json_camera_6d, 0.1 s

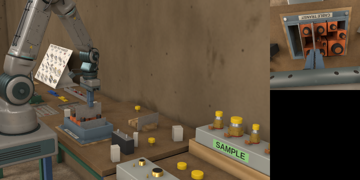R -202 63 1664, -1 97 25, -56 -22 80, 2. Base. Camera 629, 1 -97 -26
{"arm": {"position": [-0.202, 0.063, 1.664], "rotation": [-0.826, 0.134, -0.547, -0.563, -0.216, 0.798], "gripper": 0.002}, "base": [0.000, 0.000, 0.000]}

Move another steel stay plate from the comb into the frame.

{"arm": {"position": [-0.203, 0.079, 1.668], "rotation": [-0.827, 0.135, -0.546, -0.563, -0.217, 0.798], "gripper": 0.000}, "base": [0.000, 0.000, 0.000]}
